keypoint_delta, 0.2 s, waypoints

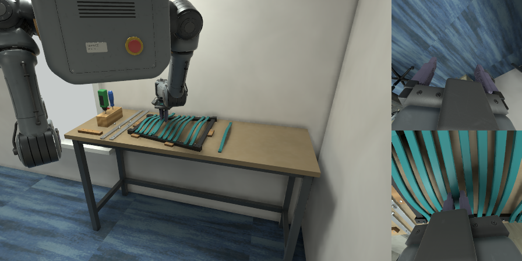R -189 573 1379, 0 100 0, 96 0 -27, 16. L -622 508 888, 0 100 0, 93 0 38, 94. Base. Camera 641, 0 42 91, 100 0 0

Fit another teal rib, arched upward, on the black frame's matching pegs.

R503513511517500497486500506 L500500499 B500500500
